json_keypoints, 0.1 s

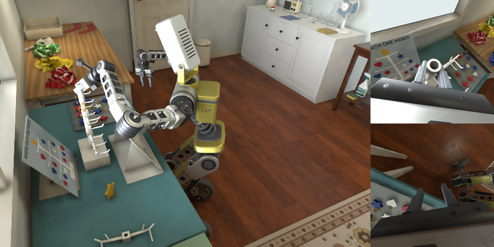R 351 -345 170, -9 -5 -99, -97 25 7, 45. L 521 211 415, 77 -17 -61, -21 -98 0, 25. Base. Camera -92 1265 1026, 9 -81 -58, -99 -13 2
{"right": {"points": [361.3, -339.0, 289.2, 382.4, -353.4, 167.5, 319.3, -337.0, 172.1]}, "left": {"points": [428.5, 231.2, 488.2, 516.2, 188.6, 414.7, 525.9, 232.9, 414.5]}, "base": [0.0, 0.0, 0.000]}

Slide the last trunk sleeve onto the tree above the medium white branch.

{"right": {"points": [361.4, -338.9, 289.2, 382.6, -353.4, 167.5, 319.5, -336.9, 172.1]}, "left": {"points": [428.8, 231.0, 450.6, 518.9, 200.4, 376.8, 523.3, 220.9, 376.7]}, "base": [-0.1, 0.0, 0.000]}
